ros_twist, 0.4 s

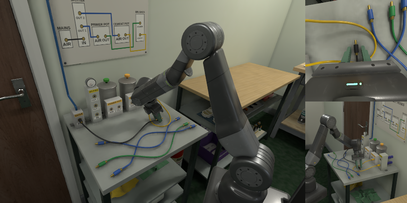R 503 -206 857, -19 -35 -92, -88 48 0, 30. Camera 178 518 1398, 39 -78 -48, -88 -46 4

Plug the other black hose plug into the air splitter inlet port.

twist: {linear: {x: 0.000, y: 0.002, z: -0.005}, angular: {x: 0.01, y: -0.01, z: 0.00}}
gripper: {position: 0.000}
